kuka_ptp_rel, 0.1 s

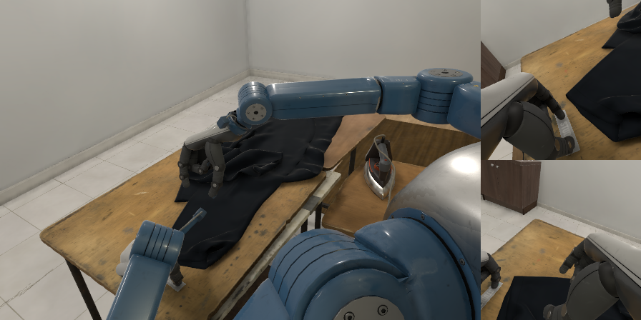R joints 88 -1 -89 81 77 -50 47, 653 374 252, -24 24 -94, 71 71 0, 46, tips 21 20 176, 21 113 178, 9 62 106, -14 57 94, -30 56 84. L joints -25 47 23 140 29 -84 68, 501 486 104, 17 -20 -97, -74 -68 1, 22, tips 21 -36 177, 23 -96 178, 7 -62 106, -14 -57 94, -30 -56 85. Torso joints 269. Camera -124 370 778, 85 -13 -51, -18 -98 -7

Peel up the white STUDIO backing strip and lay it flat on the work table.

R: GRIP(46.3)
L: PTP_REL {A1 -0.05, A2 -0.07, A3 -0.09, A4 -0.04, A5 -0.12, A6 0.10, A7 -0.01}
L: GRIP(22.2)
L: SET_middle({middle_x -1.0, middle_y -0.1, middle_z 0.1})
